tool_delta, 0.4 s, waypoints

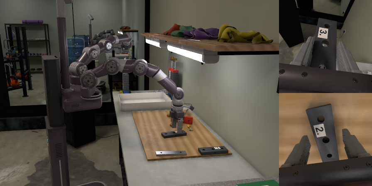R 231 604 1400, 0 100 0, 28 0 -96, 70. L -136 205 2388, -13 51 85, 99 2 15, 50. Base. Camera 662, 0 26 97, 100 0 0

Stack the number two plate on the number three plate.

R501498530501500498500 L444500532500502500490 B500500500
